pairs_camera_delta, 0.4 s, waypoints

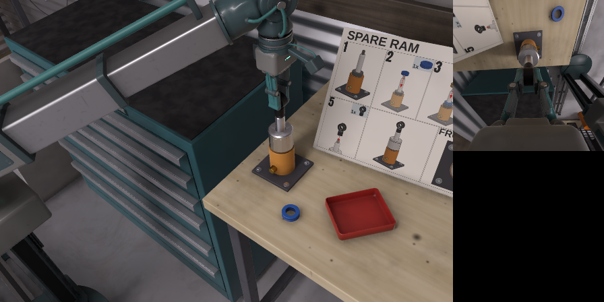R 111 -110 871, 13 70 70, -68 58 -45, 16. Base. Camera 1646, -13 -70 -70

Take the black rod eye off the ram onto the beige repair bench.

position x=-1 y=-3 z=-3 rotation rx=-2.5 ry=-13.4 rz=-13.4 grip=-15 | base forward=+0 left=+0 turn_left=+0.0
